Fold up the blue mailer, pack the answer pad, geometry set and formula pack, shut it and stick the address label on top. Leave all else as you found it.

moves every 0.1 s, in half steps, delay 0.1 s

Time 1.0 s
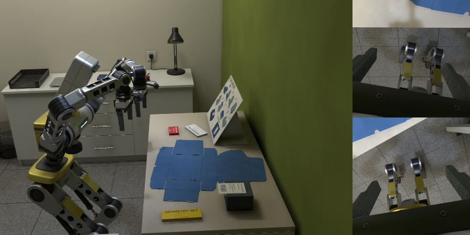C524 R437691660500600500480500402110e380651618 L448708733500600500480500402110e420665798

hold
R500496500 L500496500
R500486500e500486500 L500486500e500486500
R500472500e500470500 L500472500e500472500
R500460500e500460500 L500462500e500460500
R500452500e502458501 L500452500e498456499
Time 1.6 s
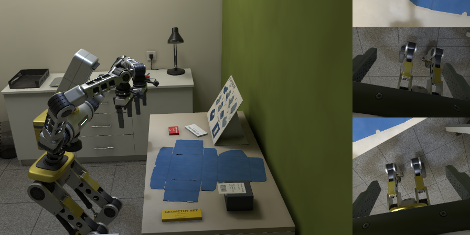C524 R437687660500600500480500402110e380648618 L448703732500600500480500402110e420662798

R500450500e500458503 L500448500e498456499
R500456500e499460502 L500454500e500460500
R500460500e500460500 L500462500e500462500
R500462500e500460500 L500462500e500460500
R500460500e500460500 L500462500e500460500
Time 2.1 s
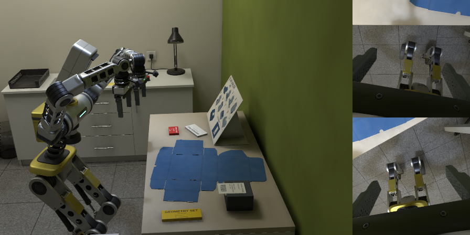C524 R437675660500600500480500402110e380637618 L448692733500600500480500402110e420650798

R500460500e500460500 L500460500e500460500
R500462500e500460500 L500462500e500460500
R500462500e500460500 L500462500e500460500
R500460500e500460500 L500460500e500460500
R500462500e501460498 L500460500e502462501
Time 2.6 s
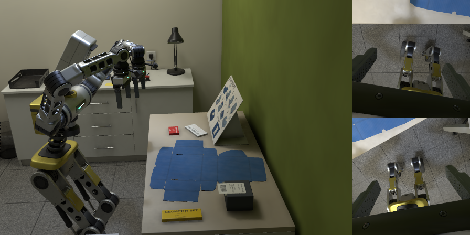C524 R437663660500600500480500402110e380625618 L448680733500600500480500402110e420639798

R500464500e500460497 L500464500e502462501
R500472500e501462496 L500474500e502462501
R500484500e500476497 L500486500e502476501
R500496500
hold
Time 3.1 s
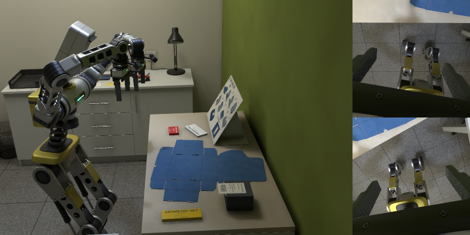C524 R437656660500600500480500402110e380616618 L448673733500600500480500402110e420630798

hold
hold
hold
L500498500 B501500496
B503500486
B507500471
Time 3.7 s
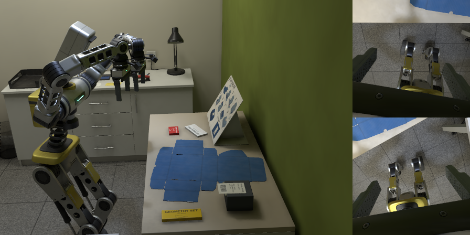C524 R437656660500600500480500402110e380616618 L448673732500600500480500402110e420630798

L501500496 B511500456
R501500496 B513499444
B515499435
B516499431
B516499431
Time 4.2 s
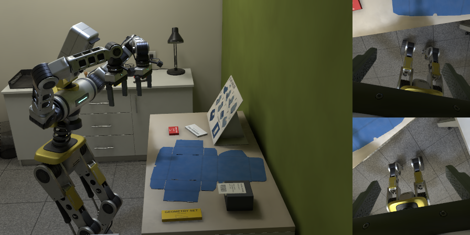C524 R433656646500600500466500406110e369616612 L455673716500600500466500406110e440630782

B515499434
B514499441
B512499451
B508500464
R500500503 B504500479
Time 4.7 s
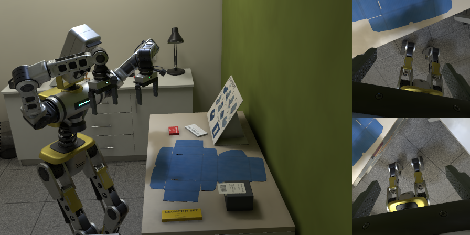C524 R422656623500600500442500418110e353616607 L461673685500600500442500418110e462630756

B502500495
L500500503 B502500511
B505500526
R504500501 L502500504 B508500539
R504500501 B510501551
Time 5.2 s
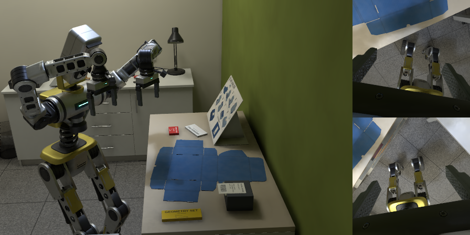C524 R423656622500600500442500418110e354616606 L463673684500600500442500418110e464630755

B512501560
B513501567
B514501572
B514501573
L500500503 B514501570
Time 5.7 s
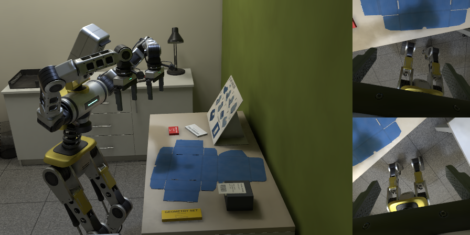C524 R444656633500600500460500408110e383616604 L470673702500600500460500408110e455630774

B513500565
R500500500 L500500500 B511500557
B509500547
B507501534
R498500499 L500500497 B504500520
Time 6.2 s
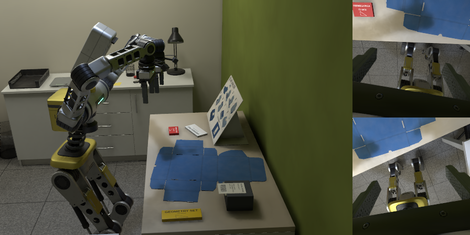C524 R466656653500600500485500401110e412616608 L473673726500600500486500401110e442630790

hold
hold
hold
R500500500
hold
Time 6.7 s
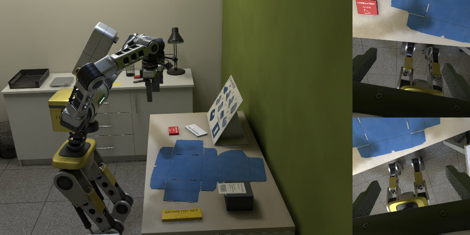C524 R468656656500600500489500401110e416616609 L473673729500600500489500401110e440630792

hold
hold
hold
R522538492500500500489 L528534497500500500488
R545574483500500500478 L554568495500500500476
R558592481e536530491 L566584493
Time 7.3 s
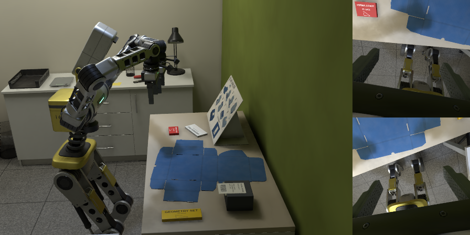C524 R471661655500600500489500401089e417617608 L477678729500600500489500401088e441631792

R555590481500500500489e535528495 L565582494500500500487
R551586483e538532495 L562580494
R552586481500500500489e539534496 L564580496498500499488
R554588480e541540498 L565582494
R552588481501500498489e545554493 L564580496501498498488
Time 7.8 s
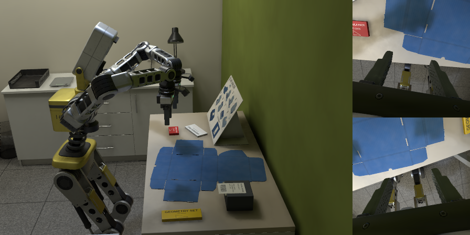C524 R486686649499600500489500401066e428626606 L494700727499600500489500401061e452640787

R552586481e544556495 L562580494
R552586481498500499489 L563580493500500500488
R554586482 L564580496
R554588482500498500489e540564505 L564580496498500499487e532544459
R552588481e539570506 L563580493
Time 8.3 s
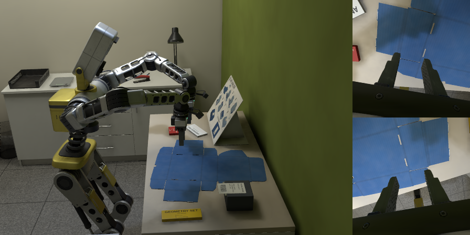C524 R501710644499600499489499401033e440640607 L512723726499600500490500401025e462652777

R552588481501500498489 L563578493500500497488
R552586481 L564580496
R551584483498500499489 L562576494500500500488
R544572485 L554566495500500500500
R537560487 L545556496
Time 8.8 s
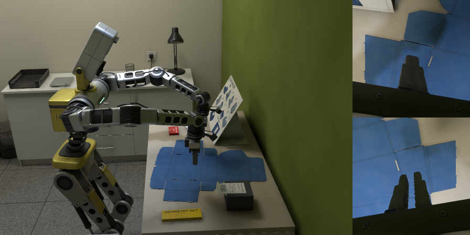C524 R514732639499600500490500401011e450659612 L527742724499600500490500401000e469668762

R533554488501500498489 L541548495
R533554488 L525530495
R534554487 L510512498
R535552490
R524538494
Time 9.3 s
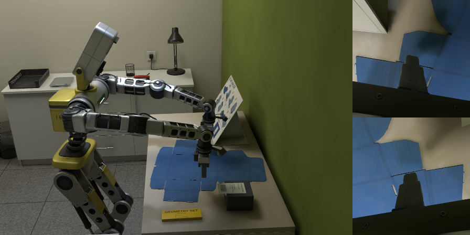C524 R524749635499600500490500401000e455674622 L536753723500600500490500401000e470681747

R511518496
hold
hold
R500500500 L500502500
R501512498 L498512499
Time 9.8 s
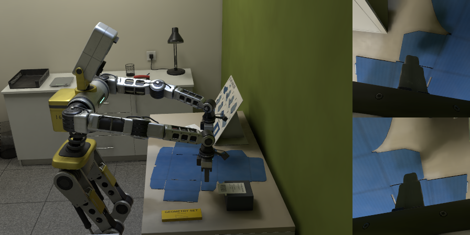C524 R527753634500600500490500401000e456682629 L536753723500600500490500401000e470681747

R501526498 L498526499
R503532503500498500500 L500532500500498500500
R504530501 L500532500
R498520499e497522519 L501530498e493526474
R498508496e496504507 L501526498e488524459
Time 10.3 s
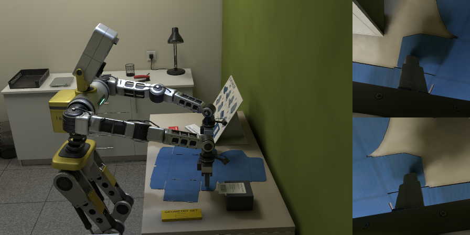C524 R527760634500600500491500400000e456689635 L535760723500600500491500400000e469686745

L500514497e489514470
Le495508491
hold
hold
R507502498498502493500 L503506503501500493500
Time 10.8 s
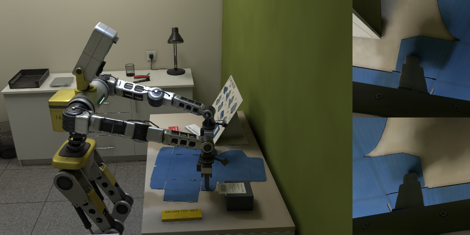C524 R526760634500600500491500400000e456690637 L536762723500600500491500400000e468690739

R504504501497502487500e496450408 L500504503500500487500e516452581
R499504502498500483500 L497502503499500486500
R494500501498500483500 L496500502499500486500
R497496500498500483500 L496498502498500483500e502476551
R498506506500500487500 L497498500497500485500
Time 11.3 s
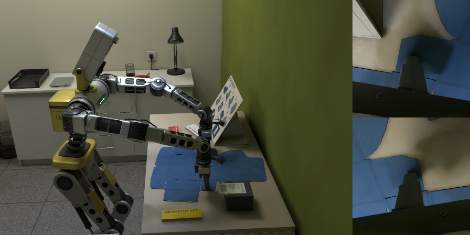C524 R527760633511599498490499401000e455681621 L536762723511599500490501400000e470681753

R499508502501500493500 L500502500
R500512500 L500508500
R500510500 L500510500
R493514502 L494512501
R475514508 L475512508
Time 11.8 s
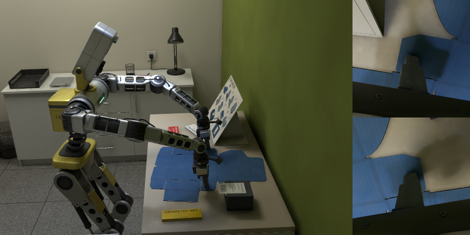C524 R527761634518598498489500401000e454679617 L535761723518598498491500400000e470679759

R455514517e487492463 L455514517
R442514522e485488462 L444514521
R442514522 L442514522e489490554
R442514522 L442514522
R448514519e489494478 L449514520
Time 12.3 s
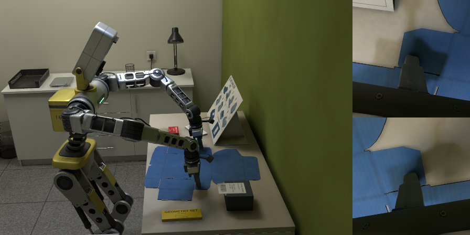C524 R516761638519598498489500401000e451674609 L525761727519598498490499400000e468673770

R468512510e491510482 L469512513
R486506504 L486506507502500507500
R494490501500500513500 L495490503503500513500
R495478488501500521500 L497478516502500520500
R495482449504500524500 L505480551501500524500
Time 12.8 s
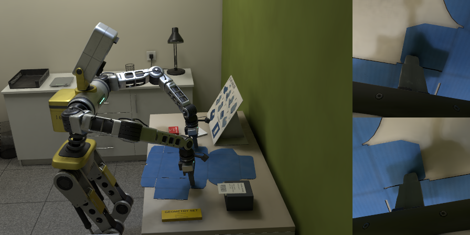C524 R511761640515599498489499401000e449673606 L519761729515599499490500400000e466672775

R493502424504500524500 L507500576502500523500
R495522449 L505520551501500514500
R499526486 L501528514
R500522500 L500522500
R500514500 L500514500
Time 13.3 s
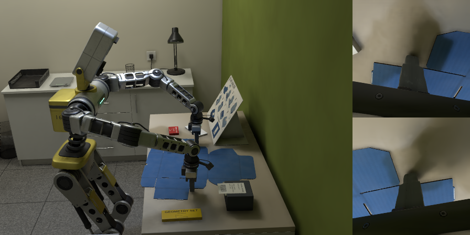C524 R510762629500600500490500401000e448677605 L520763740500600499490499400000e466676777

R500510500
hold
hold
R520504501499498502500 L515504489
R536500507 L525500479500498500500
R532500518500498500500 L522500471500498500500
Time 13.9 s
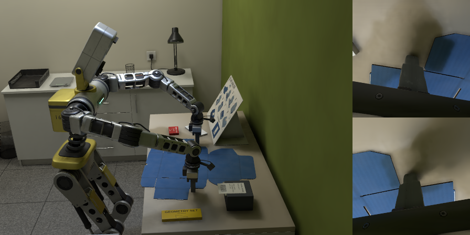C524 R512763629500600499490499400000e449679607 L522763739500600500491500400000e466677775

R512498526 L507498470
R503484521 L499484479
R501468514 L499468486
R500460518 L498458480
R502460523 L498460477
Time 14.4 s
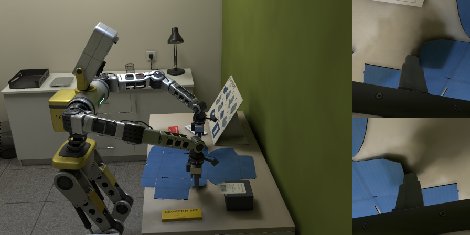C524 R515759632500600498491498400000e451678611 L524759735500600501492501400000e468676771

R503462528 L497462472
R502470525 L498470475
R498496499 L500496503
R497526469 L503526531
R497550469 L503550531e498520509
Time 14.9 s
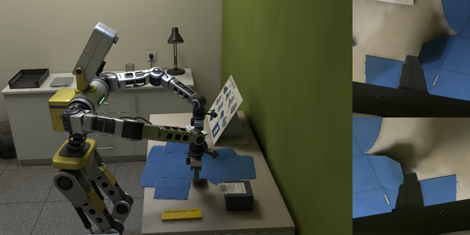C524 R515753633500600499491499400000e451674611 L523752734500600500491500400000e468672771

R499556489 L501556511
R502534507 L498534493
R502504517501500498500 L498504483
R501478521510500498500 L498480480490500499500
R502468525520500498500 L498470475480500499500
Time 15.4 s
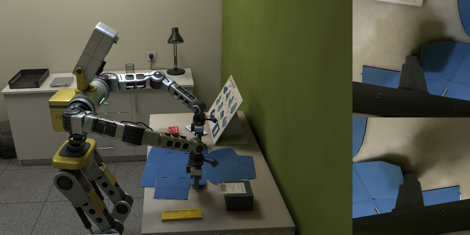C524 R515760632500600500491500400000e451679611 L524760735500600500491500400000e468676770

R502468535526498491500 L497468466471500494500
R504470545531498482500 L496470455466502487500
R503476559534496478500e481492461 L496474439464504483500
R502484572531494479500 L493482427466504485500
R506486565518498478500 L497484435480502481500e495494512
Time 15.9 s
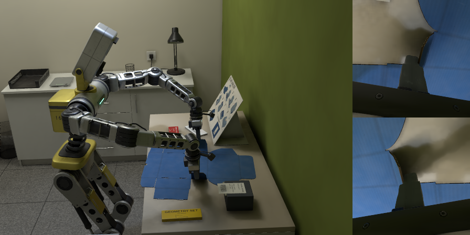C524 R516752643514596525495526404000e446676602 L523752724509596472488473404000e465675780

R505488566506500477500 L495488434491500477500e502482494
R505508569503498484500 L495508431e513490469
R507526560 L497526441498500496500
R504538548500500500500 L498536452
R503542537 L497542463
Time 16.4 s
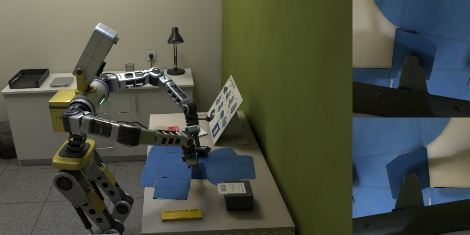C524 R518754660526592530499532405000e448676604 L521754707520592466484468406000e466674776

R501534521 L497534479
R499514507 L499514494
R499470494 L501470506
R492434485499500502500 L494434516
R460426482493500505500 L462428523507500504500
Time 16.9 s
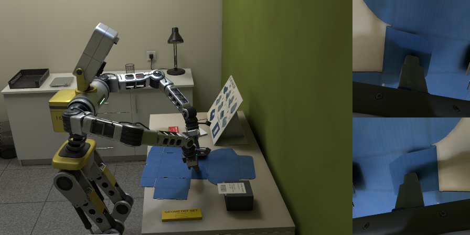C524 R518755663526592530499531405000e450678608 L521754704520592466484468406000e467676773

R424444479490502509500 L429444532512498507500
R422472450488502511500 L432470560515498510500
R437496419487502513500 L451494590515498510500e471470554
R453510401486502514500 L467512605517498511500e468488557
R458516395484502513500 L473518610517498511500e467498556
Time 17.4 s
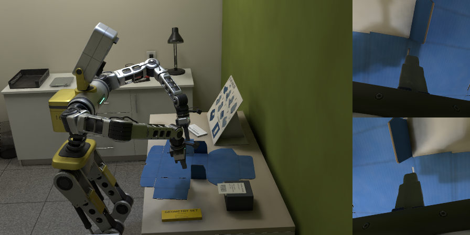C524 R501745649518596520495521402000e441666595 L507745721514596477488479403000e461664786

R459518396485502511500 L475520612515498510500e467500548
R459520396487502513500 L476518607515500510500e464512553
R462518396487502513500 L477518609517500511500e462522552
R465522398487502513500 L479524607517498511500
R471546413485500511500e480530481 L485546589515498510500e480526525
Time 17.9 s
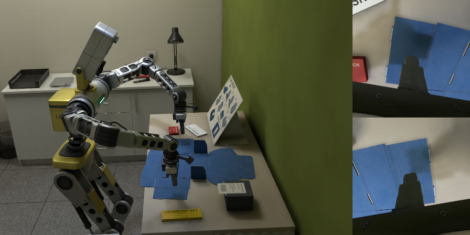C524 R490750620507599507492508401000e430666584 L501750751505600492490492401000e451666800

R481566435485500511500e500540497 L492566566515498507500e499538507
R493558471491502508500e511528506 L497558531509498505500
R499534502 L498534499
R500514518 L498512483
R502502523 L498500477
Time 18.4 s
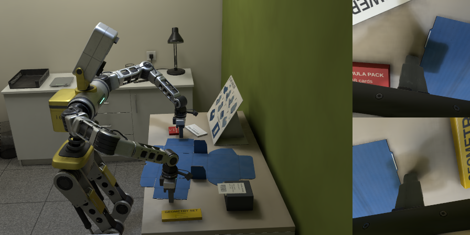C524 R486762610500600500491500400000e429673582 L499762761500600499492500400000e450673803

R503482518 L500482482
R501464511 L500464487
R500454518 L500454482
R502454525 L498454475
R503456534 L497456466
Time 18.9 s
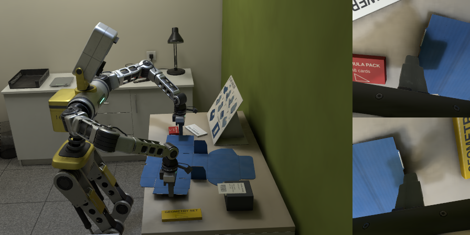C524 R486755614500600498490498400000e429670583 L499755758500600501492501400000e450670802

R504458542 L498458459
R503468549 L497468451
R505480554 L497480448
R504492555e520490519 L496492445
R503500547e519494518 L497500453
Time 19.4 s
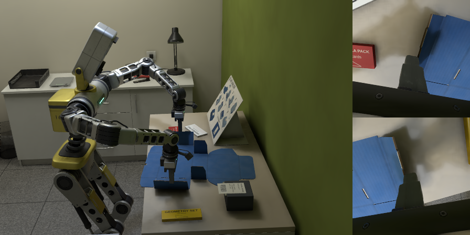C524 R487745624500600498490498400000e431665585 L498745748501600501492501400000e452666799

R500502497e495500496 L500500503499502502500
R491494451e466496472 L497496550
R458490463 L464498543
R425498500 L427502512e461496540
R411506517 L412506497e463494535
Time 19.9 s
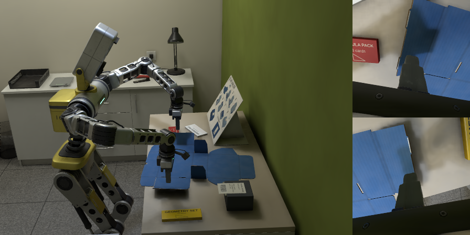C524 R481744621500600499491500400000e428664582 L492744751500600500491500400000e449666803

R412512521 L410510493e466502532
R421528526 L418528486e482510516
R438544531e492530491 L433546478
R463566535e516540503 L460564470
R486572535 L481572466e535538474
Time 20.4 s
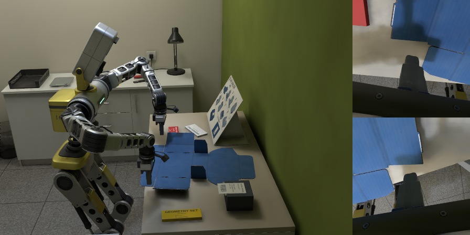C524 R461751628500600499491499400000e419667577 L471751748500600500491500400000e443667808

R498550524 L494550479
L498516493
hold
hold
hold
